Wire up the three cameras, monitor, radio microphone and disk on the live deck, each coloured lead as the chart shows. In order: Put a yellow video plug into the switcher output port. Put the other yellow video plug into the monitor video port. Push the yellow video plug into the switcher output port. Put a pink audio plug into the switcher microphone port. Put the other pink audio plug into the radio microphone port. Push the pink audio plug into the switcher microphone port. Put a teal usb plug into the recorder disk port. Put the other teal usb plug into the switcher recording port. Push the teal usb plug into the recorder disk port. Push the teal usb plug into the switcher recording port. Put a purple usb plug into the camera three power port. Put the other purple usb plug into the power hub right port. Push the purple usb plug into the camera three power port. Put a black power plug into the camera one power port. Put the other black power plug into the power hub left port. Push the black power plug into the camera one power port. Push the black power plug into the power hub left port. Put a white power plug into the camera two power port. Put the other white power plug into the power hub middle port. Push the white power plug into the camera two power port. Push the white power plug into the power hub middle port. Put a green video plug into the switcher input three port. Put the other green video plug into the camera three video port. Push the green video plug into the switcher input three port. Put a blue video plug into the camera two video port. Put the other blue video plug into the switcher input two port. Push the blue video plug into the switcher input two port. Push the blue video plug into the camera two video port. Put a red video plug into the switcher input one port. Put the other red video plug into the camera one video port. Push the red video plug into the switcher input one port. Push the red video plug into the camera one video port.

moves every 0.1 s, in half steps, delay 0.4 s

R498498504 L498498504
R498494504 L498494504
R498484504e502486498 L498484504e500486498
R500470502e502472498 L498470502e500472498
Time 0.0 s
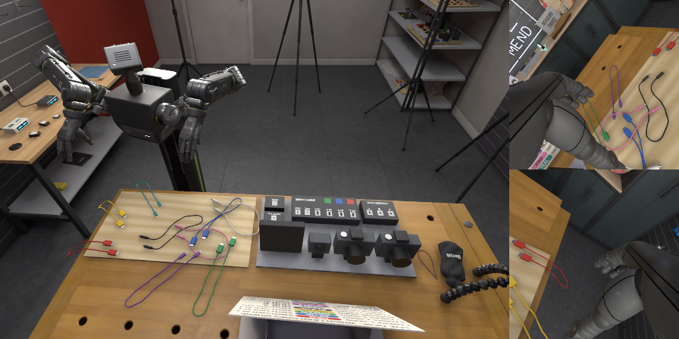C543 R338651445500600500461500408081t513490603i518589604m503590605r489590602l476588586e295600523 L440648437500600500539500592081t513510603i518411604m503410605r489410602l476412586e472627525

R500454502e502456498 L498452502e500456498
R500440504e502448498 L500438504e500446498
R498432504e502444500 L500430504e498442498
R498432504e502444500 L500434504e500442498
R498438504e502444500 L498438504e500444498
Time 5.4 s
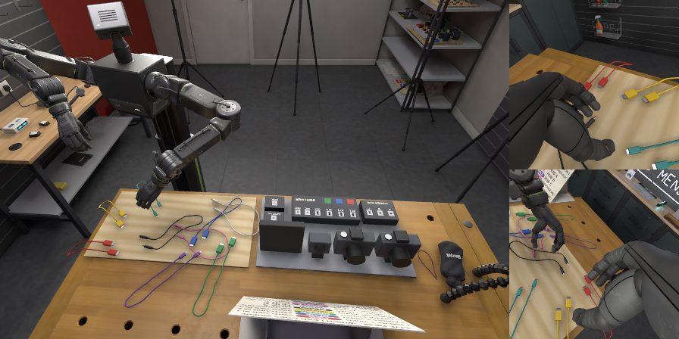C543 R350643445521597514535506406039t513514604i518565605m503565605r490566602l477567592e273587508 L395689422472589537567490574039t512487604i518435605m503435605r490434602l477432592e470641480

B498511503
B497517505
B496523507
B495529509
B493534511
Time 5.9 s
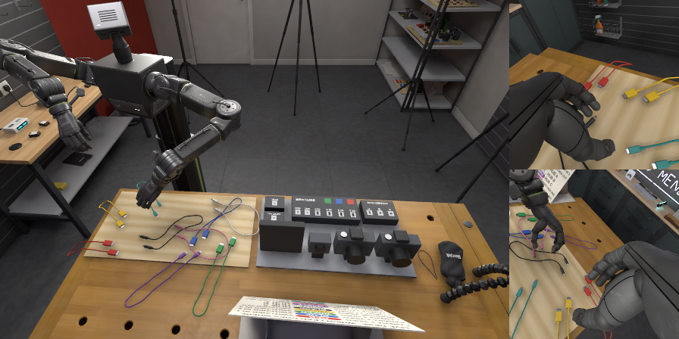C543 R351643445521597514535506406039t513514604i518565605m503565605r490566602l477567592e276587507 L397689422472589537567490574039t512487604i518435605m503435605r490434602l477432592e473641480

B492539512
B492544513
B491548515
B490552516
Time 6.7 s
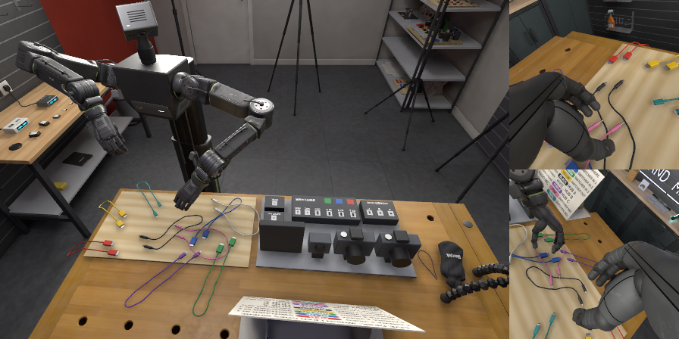C543 R386643439520597515540506409039t513514604i518565605m503565605r490566602l477567592e303587498 L433689419470589536562490578039t512487604i518435605m503435605r490434602l477432592e502641481

B488565520
B487566520
B487566520
B487566520
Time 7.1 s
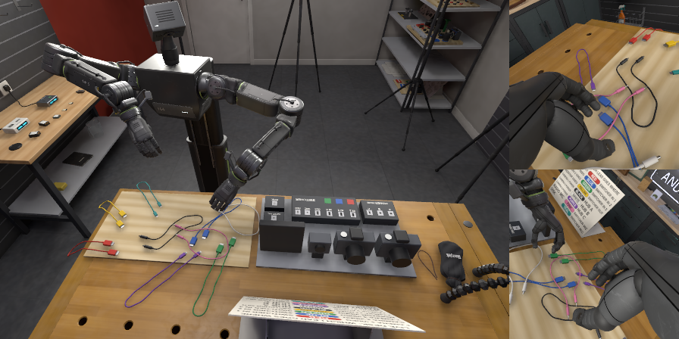C543 R417643435519597516545506411039t513514604i518565605m503565605r490566602l477567592e330587490 L465689418468589534558490581039t512487604i518435605m503435605r490434602l477432592e529641484

B488565520
B488564520
B488562519
B488560518
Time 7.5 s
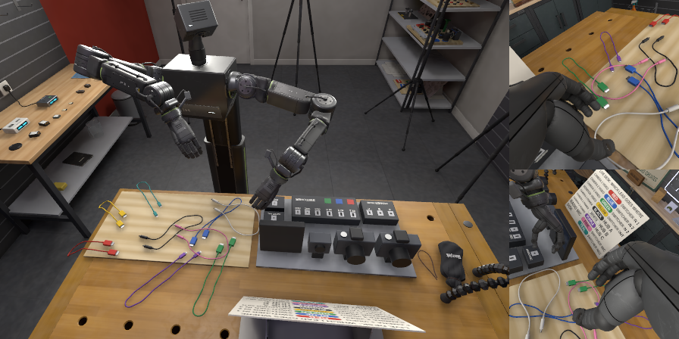C543 R455643433518597517551506414039t513514604i518565605m503565605r490566602l477567592e368587481 L504689419466589532553490584039t512487604i518435605m503435605r490434602l477432592e567641489

B489556518
B490553517
B491549515
B491545513
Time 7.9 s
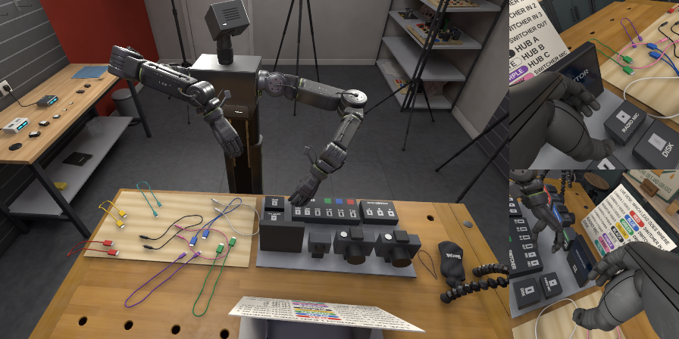C543 R483643433517597518555506417039t513514604i518565605m503565605r490566602l477567592e391587477 L533689421465588530548490587039t512487604i518435605m503435605r490434602l477432592e589641494

B492540512
B493536511
B495530510
B496525508
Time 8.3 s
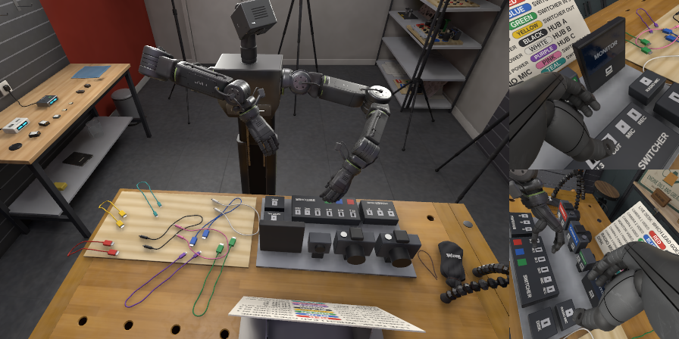C543 R510643434516597519559506419039t513514604i518565605m503565605r490566602l477567592e417587474 L560689425463589528544490589039t512487604i518435605m503435605r490434602l477432592e614641500

B497519506
B498513504
B499506502
hold
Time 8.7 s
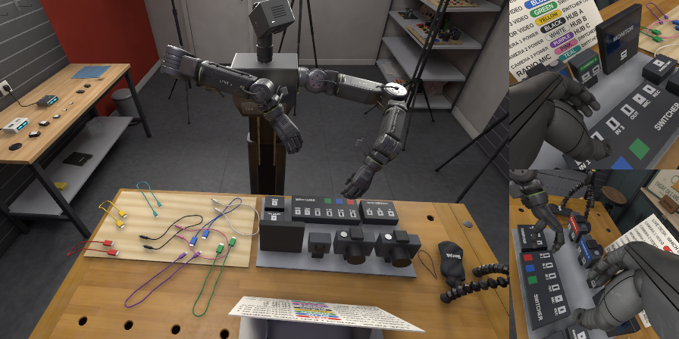C543 R529642436515597520561506421039t513514604i518565605m503565605r490566602l477567592e437587473 L580689428462588527541490590039t512487604i518435605m503435605r490434602l477432592e633641506

hold
hold
hold
hold
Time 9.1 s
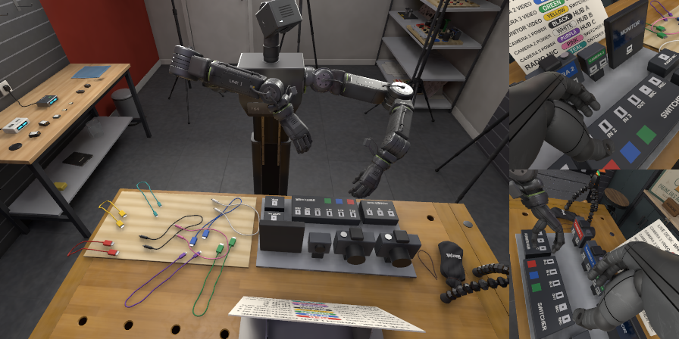C543 R534643436515597520562506422039t513514604i518565605m503565605r490566602l477567592e441587472 L584689429462588527541490591039t512487604i518435605m503435605r490434602l477432592e637641507

hold
hold
hold
R492520500512508490500 L488500498490504494500
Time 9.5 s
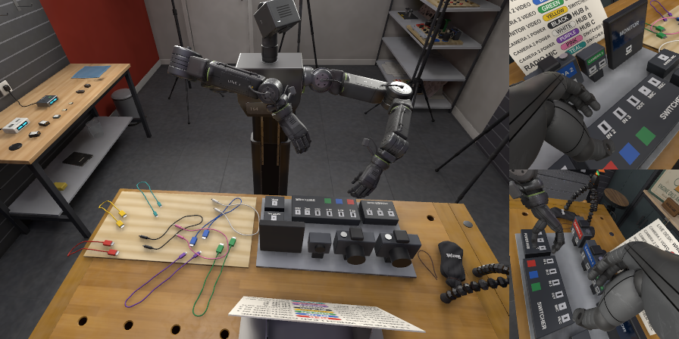C543 R533643436515597520562506422039t513514604i518565605m503565605r490566602l477567592e441587472 L584689429462589527541490591039t512487604i518435605m503435605r490434602l477432592e637641507

R488546498524518482500 L480504492480510488500
R480580494542532468500 L468508486466518480500
R474602490554542460500e454584470 L458512480456522472500
R470618490562548454500e446604470 L452514478448526468500
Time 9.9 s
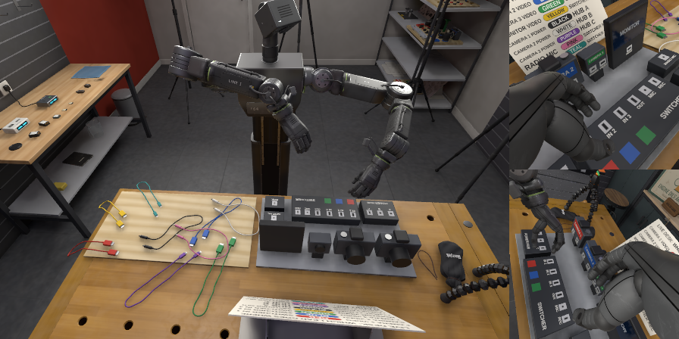C543 R533643436515597520562506422039t513514604i518565605m503565605r490566602l477567592e441587472 L584689429462589527541490591039t512487604i518435605m503435605r490434602l477432592e637641507

R468624492564550450500e448614474 L448516476444528466500
R470628494566550451500e446628480 L448516476444528466500
R470626496564550452500 L452514478444528466500
R474612496558544458500 L458514482452524470500
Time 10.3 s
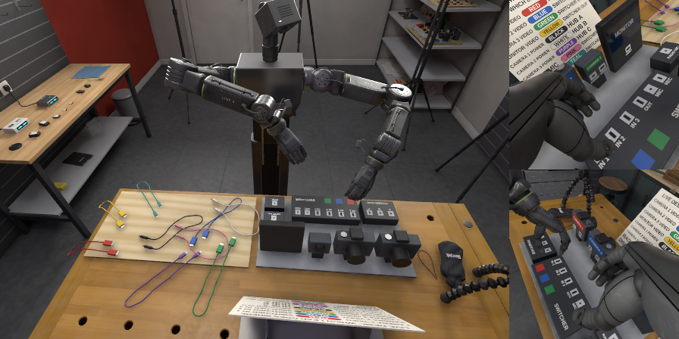C543 R531657435539584539547518414039t513513604i518565605m503565605r490566602l477567592e434599468 L579691425477597511550502587039t512487604i518435605m503435605r490434602l477432592e636644505

R478594498546536466500 L464512486460520476500
R486560500530524476500 L476506492474512486500
R490532502
R496510502
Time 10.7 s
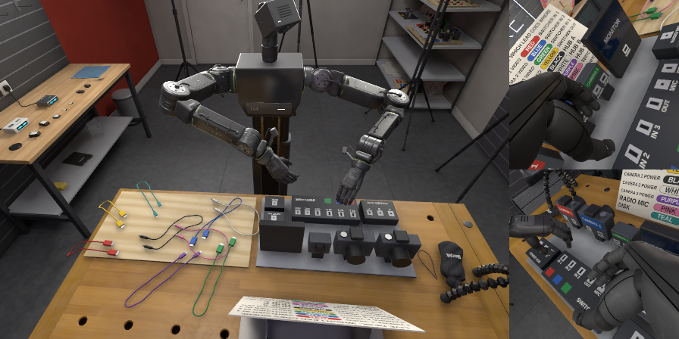C543 R528673434566557549533537413039t513513604i518565605m503565605r490566602l477567592e428613465 L573694420494599487563514577039t512487604i518435605m503435605r490434602l477432592e635648504

hold
hold
hold
R484496492486490506500 L484492494494500498500
